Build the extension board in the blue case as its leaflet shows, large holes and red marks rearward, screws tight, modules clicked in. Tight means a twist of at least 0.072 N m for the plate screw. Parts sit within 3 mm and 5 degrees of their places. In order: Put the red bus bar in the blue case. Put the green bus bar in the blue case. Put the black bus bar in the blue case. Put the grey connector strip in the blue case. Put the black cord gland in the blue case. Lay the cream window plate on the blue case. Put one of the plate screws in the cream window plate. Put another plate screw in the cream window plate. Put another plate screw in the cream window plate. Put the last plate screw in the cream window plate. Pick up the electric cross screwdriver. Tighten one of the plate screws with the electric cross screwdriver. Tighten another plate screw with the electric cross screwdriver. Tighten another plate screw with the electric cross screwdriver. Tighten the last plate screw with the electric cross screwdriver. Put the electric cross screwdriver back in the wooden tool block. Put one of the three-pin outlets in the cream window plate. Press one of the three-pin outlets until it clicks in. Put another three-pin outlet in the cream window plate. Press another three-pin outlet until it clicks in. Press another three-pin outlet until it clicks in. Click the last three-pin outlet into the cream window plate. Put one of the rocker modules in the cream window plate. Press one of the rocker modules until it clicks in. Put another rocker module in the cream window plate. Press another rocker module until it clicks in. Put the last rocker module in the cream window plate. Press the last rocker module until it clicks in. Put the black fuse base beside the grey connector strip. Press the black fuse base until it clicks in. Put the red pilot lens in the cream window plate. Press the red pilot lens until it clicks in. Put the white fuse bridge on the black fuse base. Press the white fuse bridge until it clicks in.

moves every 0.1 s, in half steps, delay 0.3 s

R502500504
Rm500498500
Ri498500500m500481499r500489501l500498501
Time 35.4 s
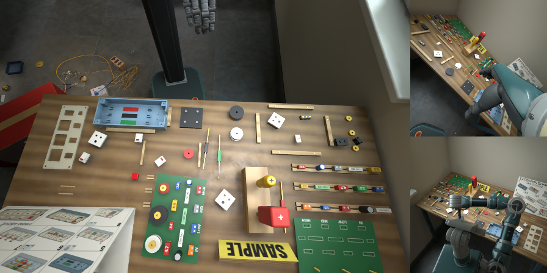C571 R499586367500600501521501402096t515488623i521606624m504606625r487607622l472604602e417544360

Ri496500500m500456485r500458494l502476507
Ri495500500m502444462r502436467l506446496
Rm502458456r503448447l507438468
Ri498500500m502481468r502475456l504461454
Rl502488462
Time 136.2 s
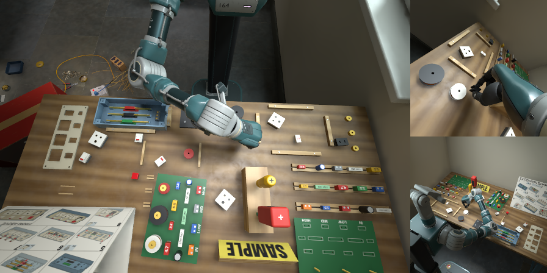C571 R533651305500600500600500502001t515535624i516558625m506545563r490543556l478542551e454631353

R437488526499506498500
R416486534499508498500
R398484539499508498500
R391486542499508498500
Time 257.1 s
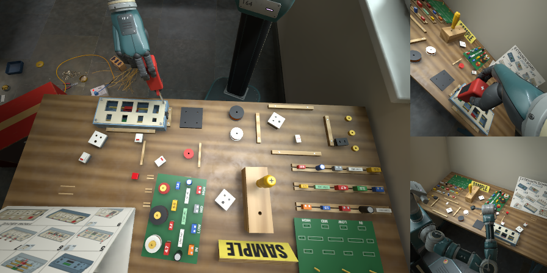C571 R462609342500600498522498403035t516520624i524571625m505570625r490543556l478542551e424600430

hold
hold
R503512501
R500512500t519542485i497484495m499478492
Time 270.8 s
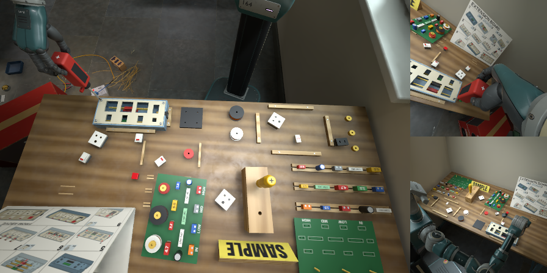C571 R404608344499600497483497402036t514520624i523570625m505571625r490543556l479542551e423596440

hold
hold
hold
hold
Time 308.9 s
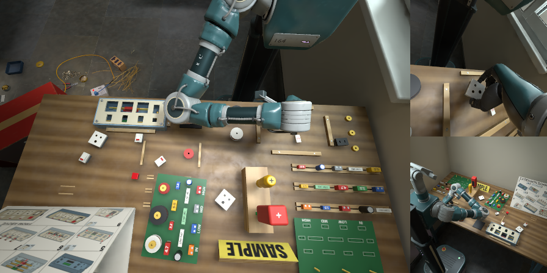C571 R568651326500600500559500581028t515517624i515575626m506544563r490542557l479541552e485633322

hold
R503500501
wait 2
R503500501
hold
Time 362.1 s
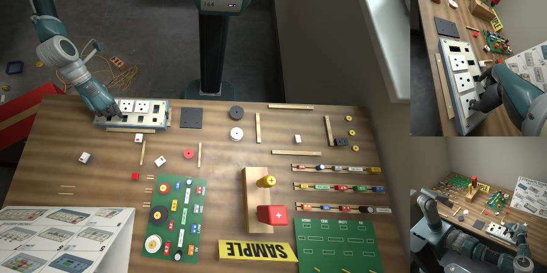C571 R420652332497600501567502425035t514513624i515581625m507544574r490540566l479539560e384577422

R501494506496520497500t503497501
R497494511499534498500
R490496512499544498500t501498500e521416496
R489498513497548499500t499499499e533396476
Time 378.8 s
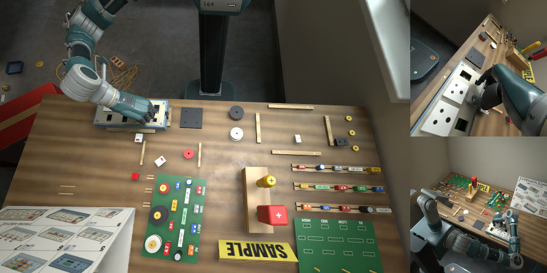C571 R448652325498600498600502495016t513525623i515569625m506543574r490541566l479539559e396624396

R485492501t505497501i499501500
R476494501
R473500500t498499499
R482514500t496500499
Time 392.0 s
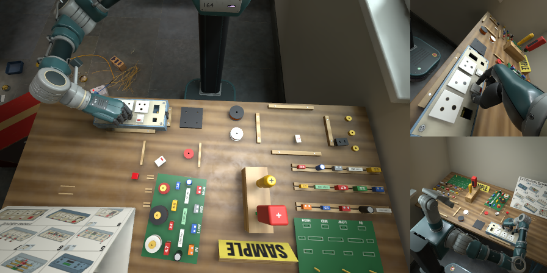C571 R428653325501600499600498491016t516526625i516569626m507545563r490543556l478542550e392618403

R526490502t499506499i499498500m499499511
R528502501501500502500t500516496i501488497m500500505r500499505l500499505
R519516502t499501500i499498500m500501502r500500502l500500502
R508526503t500508498i501492498m500500499r500500499l501500500
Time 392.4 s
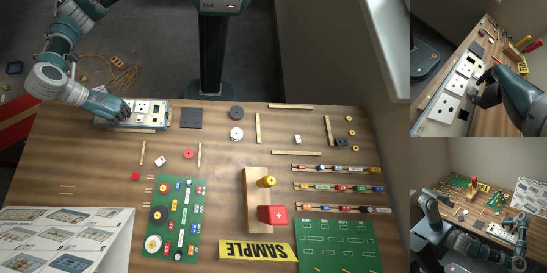C571 R430649325501600500600499491014t516526624i516567625m506543570r490541562l479540556e392618401

R503530505t499493502i499505502m500500502r500500501l501500501
R503538505t500500501i500496499m500500499r501500500l501500500
R505538504t501506499i501491497m500500497r500500497l500500497
Rt500489504i499503501m500500501r500500501l500500501
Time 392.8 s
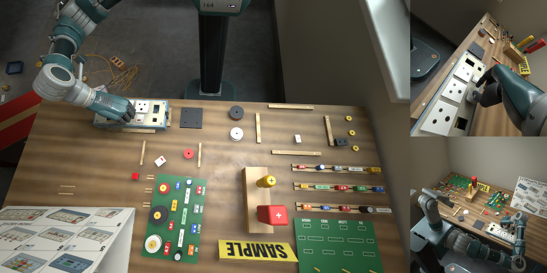C571 R433651325500600499600500491000t515537622i516560624m506544573r490540565l479539559e392619401

Rt501487505l500500501
Rt501483506m500500502r500500502
Rt502482505m500500501r500500501
Rt502482505i500501500
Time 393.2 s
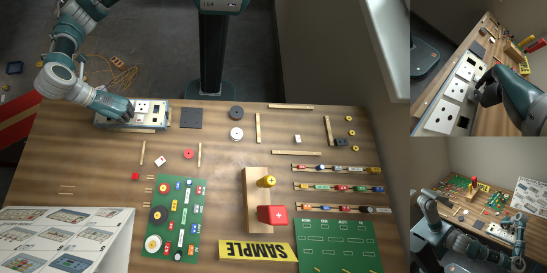C571 R432651326499600498600500491000t514539620i516559624m506543573r490540565l479539558e392619402

R500536500t502481505
R499524498t502480505
R497512499t502479504
R496498497t502480503
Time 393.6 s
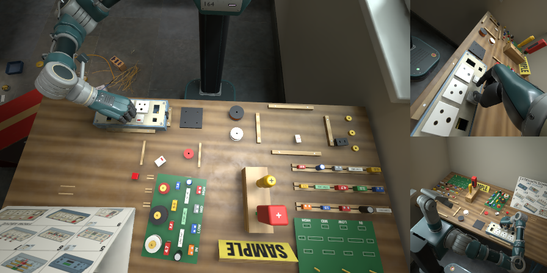C571 R433651326499600498600501491004t515535623i515564626m506543575r490540566l479539560e392619401

R497484499t501482502
R500484500
R504488503500500500500t499509498
R504496503t499514498
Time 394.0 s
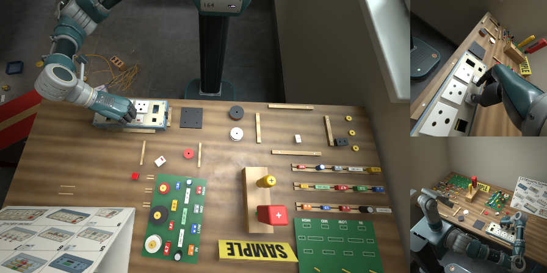C571 R433650325500600500600500491021t517518627i515564626m506543575r490540566l479539560e392619401

Rt499513498
hold
hold
hold
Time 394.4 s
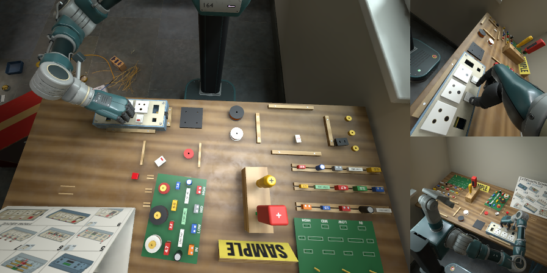C571 R433649325500600500600500491015t516524625i515564626m506543575r490540566l479539560e392619400

hold
R495500503
R487500502500498500500t500499500i500502500
R479504502500494500500t500496500i500505500
R476508501501494502500
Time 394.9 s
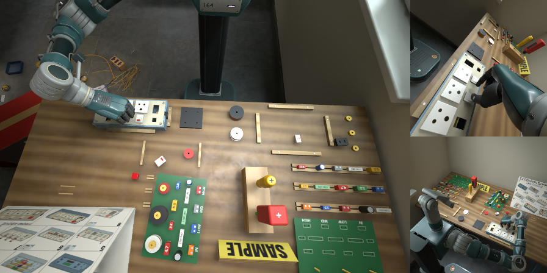C571 R432649325500600500600500491011t516528625i515564626m506543575r490540566l479539560e392618400

R483508502501496502500
R496504502
R502508504
R504514503
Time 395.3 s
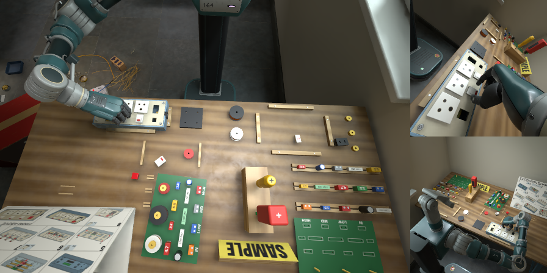C571 R428650325500600500600500495017t515525625i515569626m506543575r490540566l479539560e392618400

R501518502
R501516502
R503510501
hold
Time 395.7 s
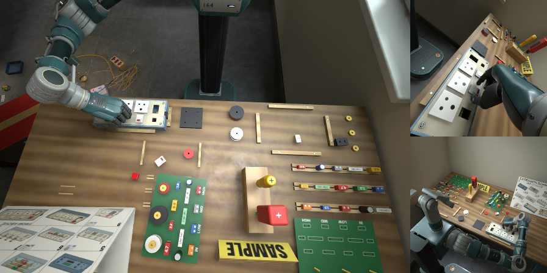C571 R428653325500600501600500495017t515524625i515569626m506543575r490540566l479539560e392619401

hold
Rt500506499i500497500
Rt500508499i500495500
hold
Rt499500500i500494500
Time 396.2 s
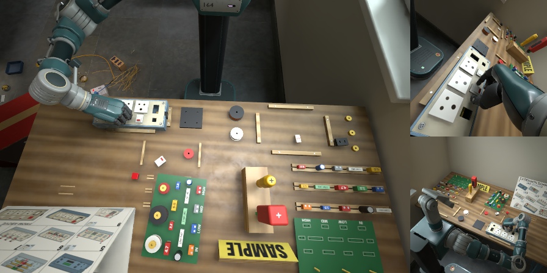C571 R428654325500600500600500495017t516524625i515569625m506543575r490540566l479539560e392619401

Ri500494500
Ri500493500
Rt500502500i500496499
Rt500507499i501493498m500500499r500500499l500500499
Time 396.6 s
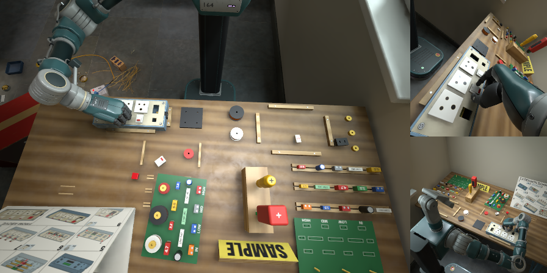C571 R428654325500600500600500495012t515527625i515566626m506543575r490540566l479539560e392619401

Rt501512497i502490496m500500497r500500497l500500497
Rt501513496i502487496
Rm500500497r500500497
Rm500500497r500500497l501501498
Rm500500497l501501498
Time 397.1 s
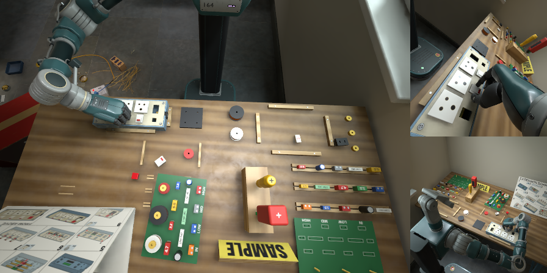C571 R428654325500600500600500495010t515528624i515564626m507544573r490540564l479539558e392619401

Rm500500497r500500497l501501498
Rm500500497r500500497l500500498
R501502502
R501496502m500500497r500501497l500500498
R501490502
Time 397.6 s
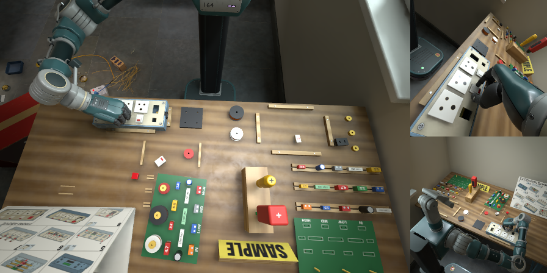C571 R428654325500600500600500495010t515529624i515563626m507544568r490540560l479540554e392619401

Ri502486496m500500497l500501498
Rt500509498i502488496r499501499
Rt500502500i501495499m500501499r499502500l500501500
Rt500503500i501494498
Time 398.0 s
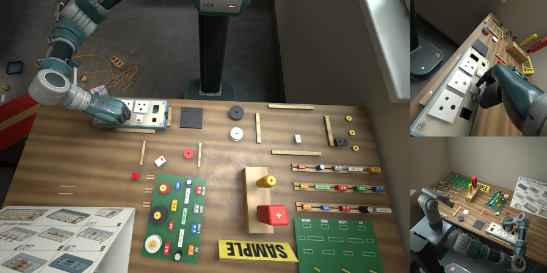C571 R428652325500600500600500495002t516535622i516559625m507544565r490541557l479541552e392619401

Rt500504499i501493498
R502500504t500505498i501492497
Ri501491497r500500499l500500499
Rt500505499m500500499
Ri501492497
Rt500501500i501496498m500500502r500500501l501499501
Rt500494501i500504500m499499507r501497503l501497503
Rt500489502i499510501m499499506r500499505l501498505
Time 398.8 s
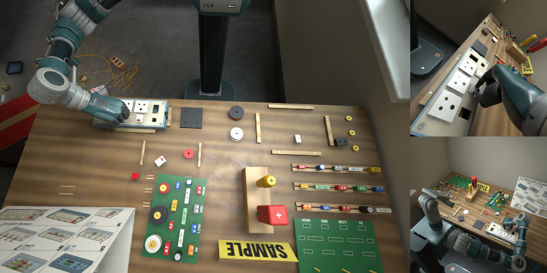C571 R428652325500600500600500495002t515535623i516559625m507545563r490542556l478541551e392619401

Rt500489501i499511501m499499508r500499505
Rt500493501i499510501m500500505r500500503l500500503
Ri500503500m500499503r500500502
Rm500500502r500500502l500500502
Ri500498500r500500502
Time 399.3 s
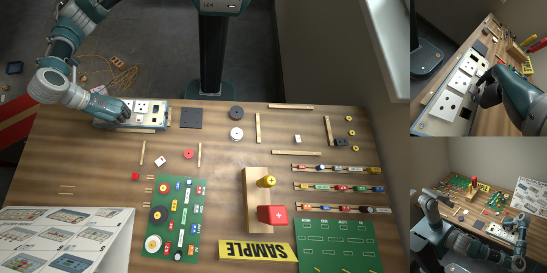C571 R427653325500600501600500495017t515525624i515570625m506543572r490541562l479539556e392619401

Rm500501501r500500502l500500502
Rr500500502
hold
Rl501500501
R503496501
R504482500
R507468496500504500500
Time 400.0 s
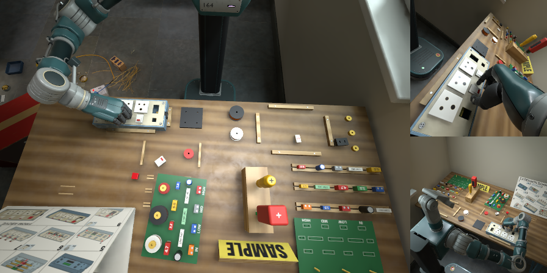C571 R428653325500600501600500495018t515524625i515569625m506544574r490540566l478539559e392619401

R521470480500514500500
R537482463500524500500t500498500i500502500
R558494441500536500500
R570498426500546500500
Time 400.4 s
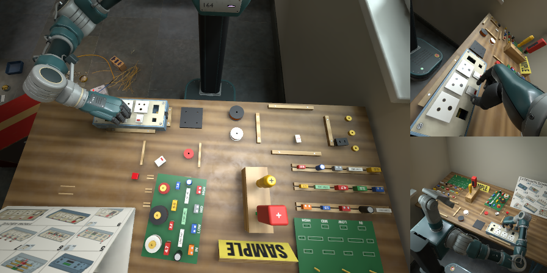C571 R429648323500600500600500490018t515524625i515569625m506544574r490540566l479539560e393618399

R580502416497552499500
R584504414497554499500
R584506414497556499500
R579510417498554501500
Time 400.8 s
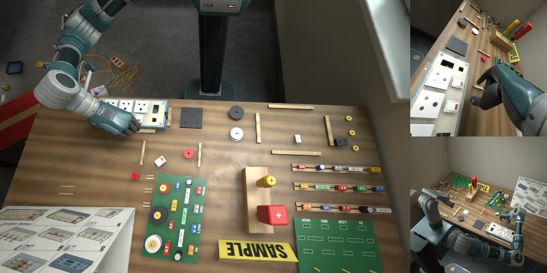C571 R442648308500600501592501461021t515522625i515571626m506544574r490540566l479539560e399623389

R567514430498544501500
R553516446498534501500
R534524469497522499500
R516530487497512499500
